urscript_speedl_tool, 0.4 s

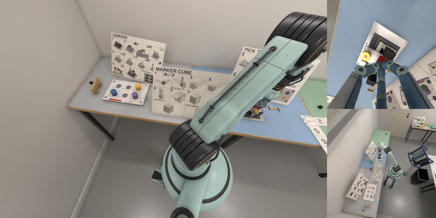R 575 618 437, -1 100 0, 19 0 98, 0, tips 0 -7 147, 7 4 148, -7 4 147. Base. Head -63 57. Camera 708, 0 84 54, 100 0 0

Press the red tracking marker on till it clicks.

speedl(in_tool([-0.001, -0.003, 0.028, 0.00, 0.00, 0.00]), a=5)
rq_move(255)
set_thumb([0.000, 0.004, -0.003])
set_index([-0.007, -0.005, -0.004])
set_middle([0.007, -0.004, -0.006])
set_base([0.000, 0.000, 0.000])
set_head([0.00, 0.00])
